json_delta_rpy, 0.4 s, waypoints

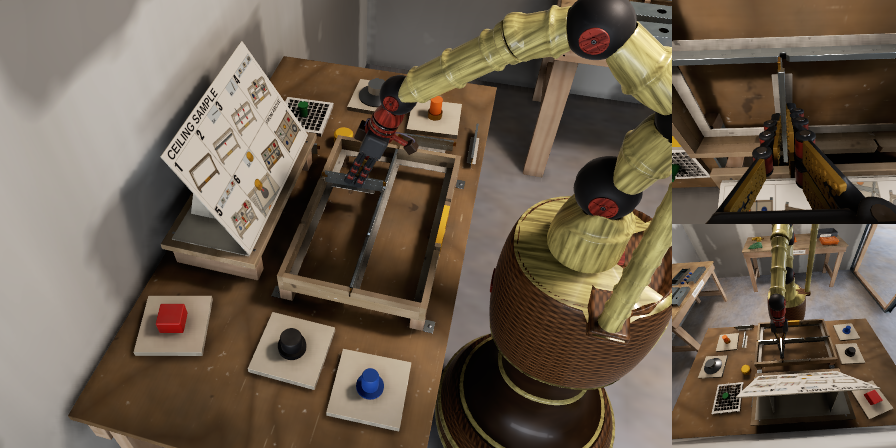R 575 -56 924, 34 2 -94, -3 100 1, 4. Base. Camera 281 985 1978, 21 -63 -75, -96 -29 -2

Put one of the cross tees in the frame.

{"arm": {"position": {"x": 1.3, "y": 0.6, "z": -20.2}, "rotation": {"roll": -0.3, "pitch": -0.2, "yaw": -0.1}, "grip": 0.00}, "base": {"forward": 0.0, "left": -0.2, "turn_left": 0.0}}
